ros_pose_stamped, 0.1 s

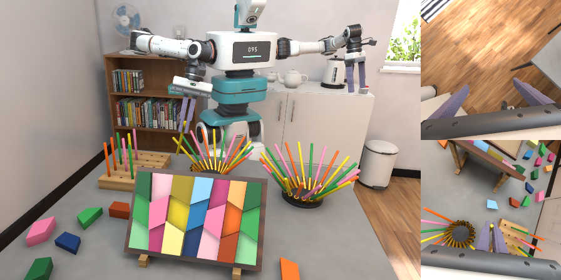R 484 -463 245, 14 -28 -95, -34 -91 22, 8. L 386 451 291, 24 9 -97, 34 -94 0, 128. Base. Camera 1362 -763 598, -84 38 -39, 41 91 1
right_pose: {position: {x: 0.4839, y: -0.4633, z: 0.2450}, orientation: {x: 0.973, y: -0.164, z: 0.096, w: 0.130}}
right_gripper: {position: 0.0083}
left_pose: {position: {x: 0.3864, y: 0.4512, z: 0.2912}, orientation: {x: -0.976, y: -0.173, z: -0.129, w: 0.023}}
left_gripper: {position: 0.1280}
base: {forward: 0.0000, left: 0.0000, turn_left: 0.000}

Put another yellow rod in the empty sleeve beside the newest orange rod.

right_pose: {position: {x: 0.5208, y: -0.4247, z: 0.2410}, orientation: {x: 0.982, y: -0.119, z: 0.052, w: 0.134}}
right_gripper: {position: 0.0000}
left_pose: {position: {x: 0.3866, y: 0.4515, z: 0.2910}, orientation: {x: -0.976, y: -0.173, z: -0.129, w: 0.023}}
base: {forward: -0.0002, left: 0.0000, turn_left: 0.000}
